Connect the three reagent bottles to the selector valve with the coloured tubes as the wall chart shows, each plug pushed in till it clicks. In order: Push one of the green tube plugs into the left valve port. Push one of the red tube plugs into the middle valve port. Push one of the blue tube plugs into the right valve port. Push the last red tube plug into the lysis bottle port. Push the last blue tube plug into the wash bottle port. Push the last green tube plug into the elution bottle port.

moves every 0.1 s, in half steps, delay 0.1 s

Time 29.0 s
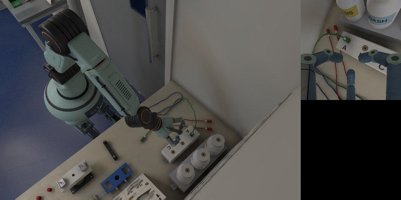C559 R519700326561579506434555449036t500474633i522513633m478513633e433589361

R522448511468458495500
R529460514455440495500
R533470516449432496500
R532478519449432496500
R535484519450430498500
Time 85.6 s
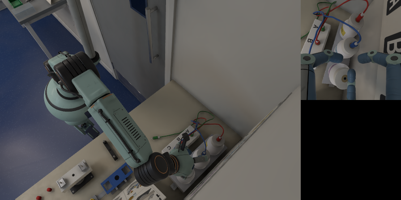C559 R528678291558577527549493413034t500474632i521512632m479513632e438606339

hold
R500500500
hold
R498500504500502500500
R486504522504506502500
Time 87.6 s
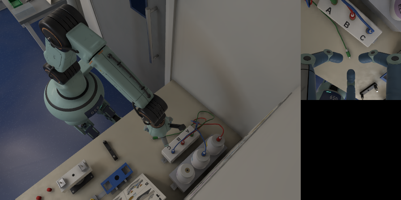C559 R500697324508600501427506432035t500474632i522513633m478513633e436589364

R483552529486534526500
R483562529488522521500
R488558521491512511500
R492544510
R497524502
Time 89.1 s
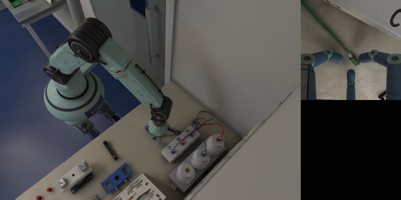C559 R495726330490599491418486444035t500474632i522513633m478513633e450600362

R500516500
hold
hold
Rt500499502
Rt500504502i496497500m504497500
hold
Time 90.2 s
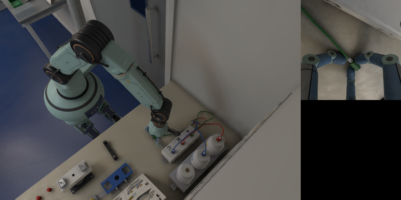C559 R496727330490599491418487444019t500482631i515509633m484509633e450601361

Rt500503501i500500499m501500500
R499504498i500500499
Rt500500499i495498498m504498498
Rt500503498i489494494m510494494
Rt500506496i485491490m514492490
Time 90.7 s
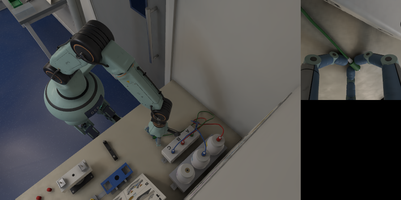C559 R495728330490599491418487444015t500484631i513507633m486507632e450601361

R500500500t500508495i484491488m515492489
R500496500t500508496
R500488500i484492489m514497491
R500482500i484491489
R500476500
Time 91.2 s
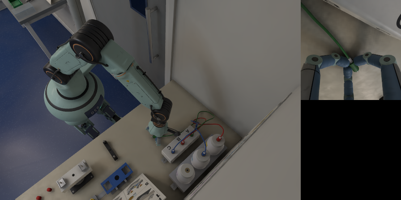C559 R495725330490599490418486444008t500489629i512508632m489499629e449600362

R500470500m513500493
R500462500
R500454500
R500460500
R500480500
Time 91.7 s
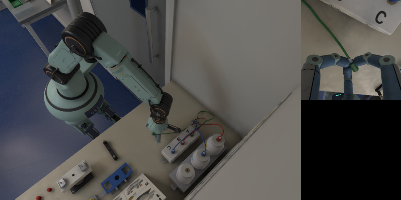C559 R495715330490599490418487444008t500489629i512508632m489498630e445595364

hold
hold
hold
R502472499
R502440496
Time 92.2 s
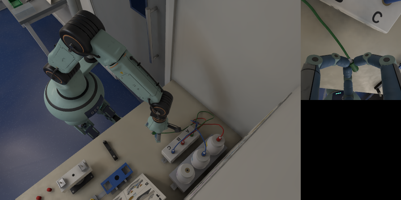C559 R495713330490599491418486444008t500489629i512508632m489498630e444594365

R506416491
R510402483501502497500
R516396470500504486500
R522398458500506471500
R525410449502506457500
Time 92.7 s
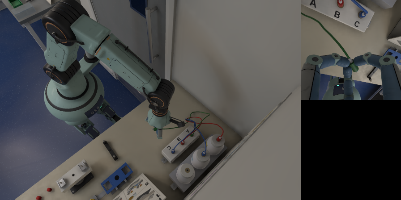C559 R499686324502600490416496446008t500489629i512508632m489498630e432585368

R528426442502506450500
R532442437503506447500
R535454437503506447500
R533468439503506452500
R529482444504504456500
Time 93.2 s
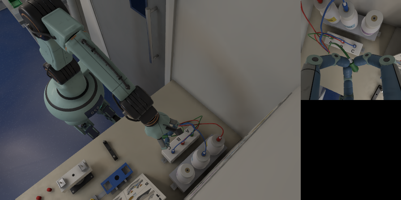C559 R509670307546589491421536451008t500489629i512508632m489498630e422581367

R529492451503504459500
R527498455502504464500
R525502459503504466500
R528506459502502464500
R530514455504502463500
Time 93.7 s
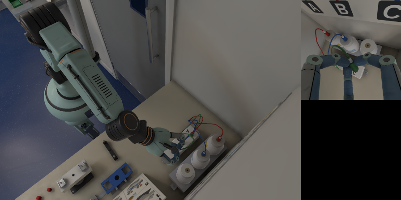C559 R516669296570571492434560454008t500489629i512508632m489498630e423584361

R533522453505502465500
R541536450504504473500
R544546455501502484500
R537546472
R525540487
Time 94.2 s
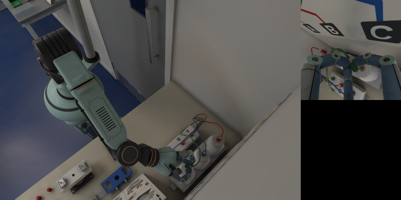C559 R527677283584553493449574456008t500489629i512508632m489498630e432596345

R512522497
hold
hold
R501502502
hold
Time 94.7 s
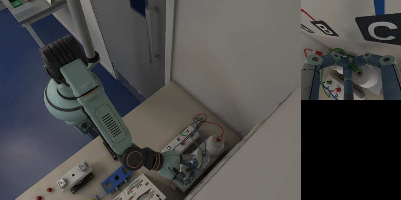C559 R529680282584553492449574456008t500489629i512508632m489498630e433598344

R500504500
R498510501
R499516503
R501516502
R500514500t500505497i485489489m513500491
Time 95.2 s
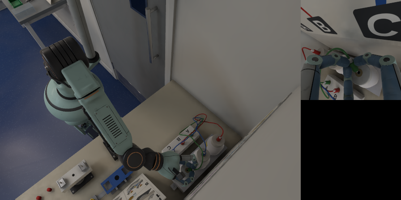C559 R529683283584553492449574456008t500489629i512508632m489498630e434599343

R500512500
R498510501
R498508501
R498508501
R498508501
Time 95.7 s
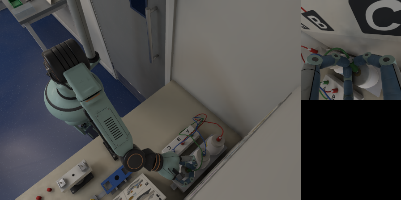C559 R529685283584553492449574456008t500488629i512508633m490498630e435600343

R496508501
R492508503
R488506503i484491489m512502493
R483506504
R483508504t500508497i482491488m513501493
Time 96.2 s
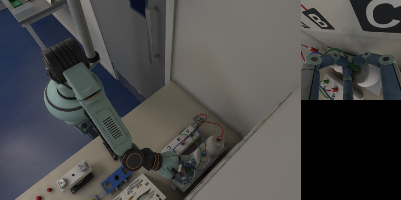C559 R528685283585553492450574456009t500487630i513506633m490497630e434600343

R485510503
R487510502
Rt500509495i480491486m513501491
hold
hold
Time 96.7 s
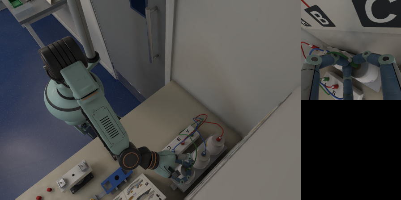C559 R526685284585553492450574456009t500487631i514505634m491496631e433599343

R493512497504502502500t500514491i475488479m519498485
R491512497507502500500t500515490i473487477m520497483
R491514497507500500500
R492516498506500501500t500516489i473487476m520498483
R494520499i473486476
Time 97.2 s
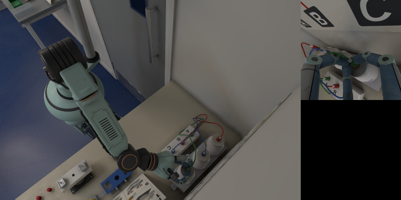C559 R525685284585552494451576459009t500487631i513506634m491495630e433599342

R496522501
R496520501
R496522501502500503500
hold
hold
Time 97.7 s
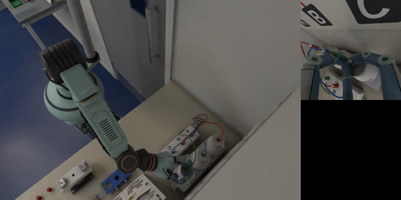C559 R525686284585552494451577459009t500487631i513506634m492494630e433600342

R498510501m519498483
R497500499t500512492i479490483m514500488
R497500499t500502498i492497493m502507497
R497500499t500495501i502502498m492512502
R493500500t500493501i504503498m490514502
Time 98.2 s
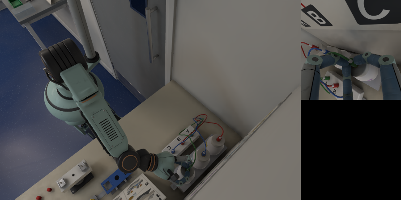C559 R525686284585553494450576459010t500487631i513508634m490497629e433599342

R486498500t500493502m492513504
R477492501502500506500t500490502i507504500m493510502
R466488504501500512500t500493501i505503500m496505501
R452476504501500519500t500487501i514508504m487508504
R440464505503500522500t500488505i514508507m487507506
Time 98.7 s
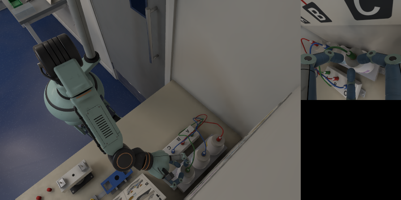C559 R517683284580560495444572460035t500473633i521513633m478513634e429594345

R437454504502500520500t500489506i511506506
R442456504501500519500
R465472502502500513500
hold
hold
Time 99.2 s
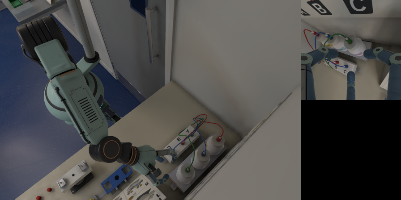C559 R505675285572569495435565461058t500463639i532519639m468519639e422587352

hold
R478486508t500497503i505503506m495502506
R457472512t500485507i515509508m485508508
R442460518t500483506i515509506m485509506
R436458520t500487504
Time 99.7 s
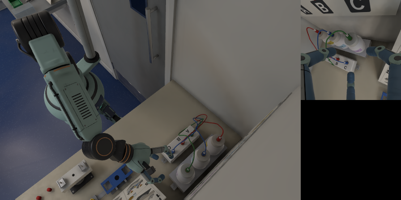C559 R497670288572569495435565461084t500450646i544526646m456525646e417583357

R438458519t500493501
R443462515i502501500m498501500
R453470513t500499500
R464476510
R482488505
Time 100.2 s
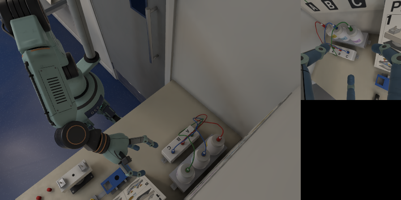C559 R483661292572570495434565461096t500444647i548528646m452528646e410577366

R496496501
hold
hold
hold
hold
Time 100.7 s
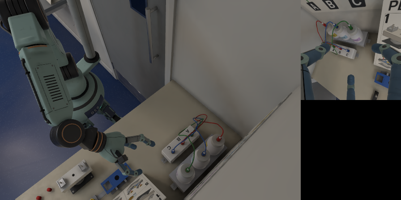C559 R482660292572570495434565461096t500444647i548528646m452528646e409577366

hold
hold
hold
hold
hold
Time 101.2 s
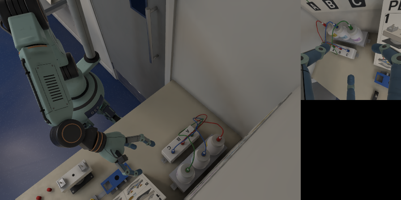C559 R482660292572570495434565461096t500444647i548528646m452528646e409577366

done
